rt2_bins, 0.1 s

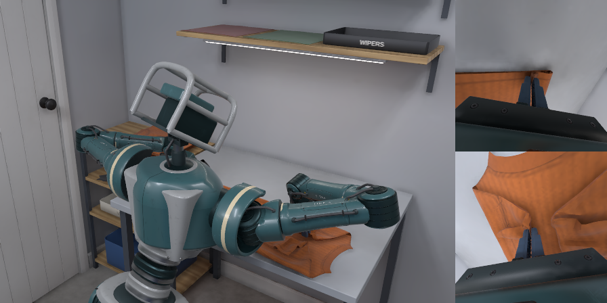R 379 -219 827, 36 1 -93, -93 0 -36, 4. L 408 319 824, 49 0 -87, 87 0 49, 5. Base. Camera -720 -771 1601, 72 58 -38, 63 -77 2

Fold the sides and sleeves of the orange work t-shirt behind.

0 128 128 128 128 127 128 244 128 128 128 128 128 128 244 128 128 128
